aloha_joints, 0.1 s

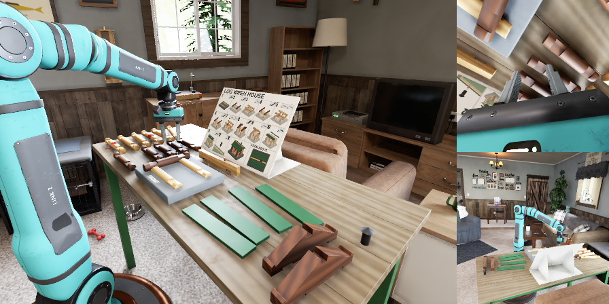R joints -33 -5 113 0 73 -17, 506 283 92, 0 0 -100, -76 65 0, 47. Camera 77 -614 405, 59 72 -37, 77 -64 -2
[-0.568, -0.094, 1.965, -0.004, 1.272, -0.291, 0.43]

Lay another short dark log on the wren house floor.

[-0.586, -0.047, 1.925, -0.003, 1.260, -0.465, 0.43]
